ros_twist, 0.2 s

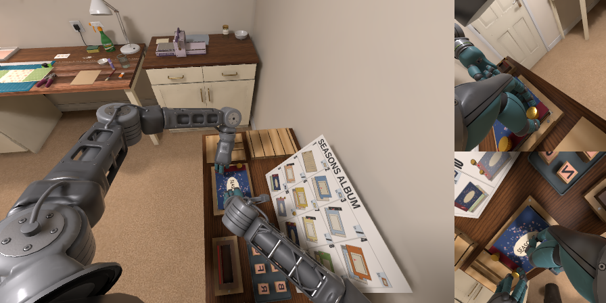R 409 253 79, 47 84 -26, -12 -24 -96, 0, tips 33 78 94, 28 109 123, 5 40 64, -10 37 58. L 451 356 33, 1 0 -100, 79 61 1, 25, tips 16 -27 124, 24 -67 126, 7 -67 126, -10 -42 57. Base. Head 48 55. Camera 209 54 686, 39 43 -81, 74 -67 0

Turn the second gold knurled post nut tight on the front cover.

right_twist: {linear: {x: 0.000, y: 0.000, z: 0.000}, angular: {x: 0.00, y: 0.00, z: 0.00}}
right_gripper: {position: 0.000}
right_thumb: {thumb_x: 0.000, thumb_y: 0.000, thumb_z: 0.000}
right_index: {index_x: 0.005, index_y: 0.005, index_z: -0.005}
right_middle: {middle_x: 0.000, middle_y: 0.000, middle_z: 0.000}
right_ring: {ring_x: 0.000, ring_y: 0.000, ring_z: 0.000}
left_twist: {linear: {x: -0.001, y: -0.003, z: 0.000}, angular: {x: 0.01, y: -0.01, z: 2.06}}
left_gripper: {position: 0.025}
left_thumb: {thumb_x: 0.000, thumb_y: 0.000, thumb_z: 0.000}
left_index: {index_x: 0.000, index_y: 0.000, index_z: 0.000}
left_middle: {middle_x: 0.000, middle_y: 0.000, middle_z: 0.000}
left_ring: {ring_x: 0.000, ring_y: 0.004, ring_z: 0.024}
cmd_vel: {linear: {x: 0.000, y: 0.000}, angular: {z: 0.00}}
head: {pan: 0.00, tilt: 0.00}
